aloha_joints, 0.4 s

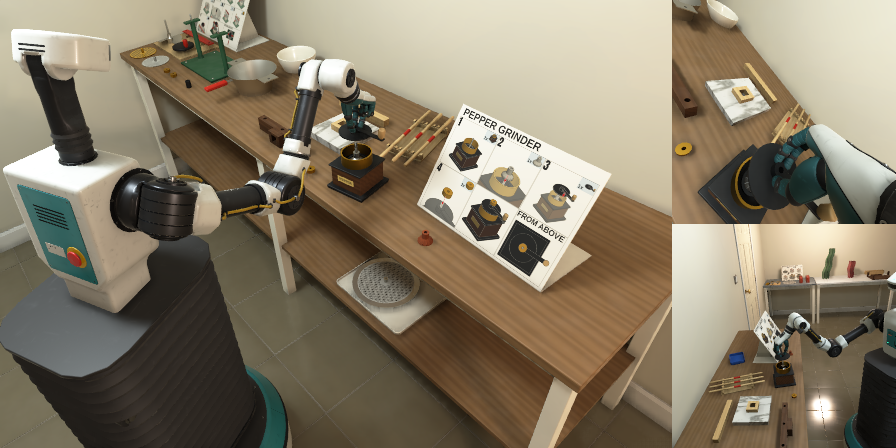R joints 65 9 84 7 -103 1, 659 -294 201, 0 0 -100, 100 -4 0, 15, tips 15 32 124, 25 62 126, 6 61 125, -11 43 56, -22 42 51. Torso joints 233. Base. Camera -466 -822 909, 67 37 -65, 43 -90 -7
[1.127, 0.154, 1.461, 0.124, -1.801, 0.011, 0.15, 0.015, 0.032, 0.124, 0.025, 0.062, 0.126, 0.006, 0.061, 0.125, -0.011, 0.043, 0.056, -0.022, 0.042, 0.051, 0.233, 0.000, 0.000, 0.000]

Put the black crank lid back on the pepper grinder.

[1.118, 0.155, 1.466, 0.126, -1.795, 0.012, 0.00, 0.017, 0.052, 0.117, 0.022, 0.049, 0.121, 0.006, 0.052, 0.121, -0.010, 0.043, 0.056, -0.022, 0.041, 0.051, 0.233, 0.000, 0.000, 0.000]
